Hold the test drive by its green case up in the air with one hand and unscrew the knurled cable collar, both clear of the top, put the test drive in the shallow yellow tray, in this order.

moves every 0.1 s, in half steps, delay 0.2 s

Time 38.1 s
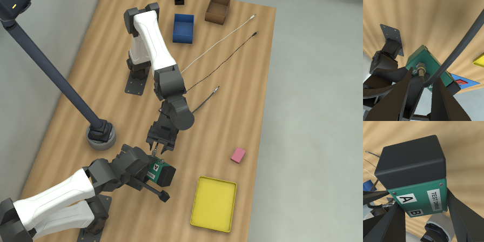C560 R494800381530576558467565431060 L494794389473575439595510471032

L521460468440600355500
L513454470438598358500
L507452474441596365500
L499456478444586383500
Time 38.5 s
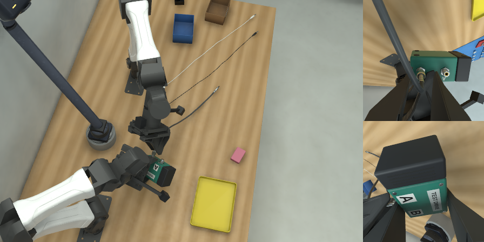C560 R494800381530576558467565431060 L495795389487572432559450437032

L494462483451576403500
L492468486462560428500
L493474491470544449500
L495476492
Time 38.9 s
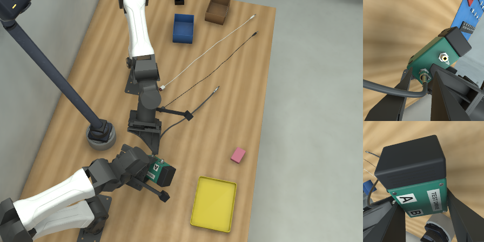C560 R494800381530576558467565431060 L495795389492562422498422438032

hold
hold
hold
L500484500490504497477
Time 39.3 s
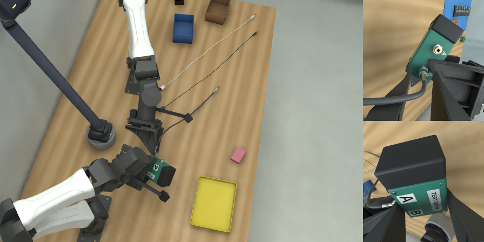C560 R494800381530576558467565431060 L494795389490557419473420447032

hold
L499486502492504498500
hold
hold
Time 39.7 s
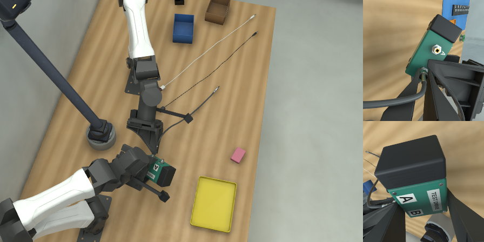C560 R494800381530576558468565432060 L494795388490557418471420448012

hold
L497480498492504498490
hold
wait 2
L498484499495500501500
